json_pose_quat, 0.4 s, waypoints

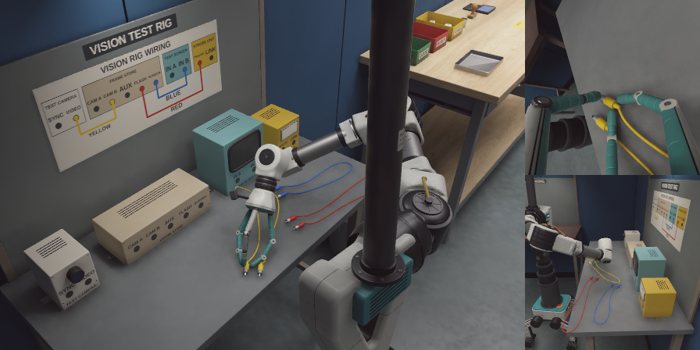R 434 -52 15, -34 63 -69, 33 -61 -72, 25, tips 0 -27 199, 13 6 199, -13 6 199. Base. Camera -300 506 1010, 61 -51 -60, -66 -75 -2
{"arm": {"position": [0.434, -0.052, 0.015], "rotation": [0.379, -0.892, -0.225, 0.096], "gripper": 0.025, "thumb": [0.000, -0.027, 0.199], "index": [0.013, 0.006, 0.199], "middle": [-0.013, 0.006, 0.199]}, "base": [0.000, 0.000, 0.000]}

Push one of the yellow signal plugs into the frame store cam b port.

{"arm": {"position": [0.434, -0.051, 0.012], "rotation": [0.379, -0.892, -0.226, 0.096], "gripper": 0.030, "index": [0.014, 0.014, 0.201], "middle": [-0.013, 0.014, 0.201]}}
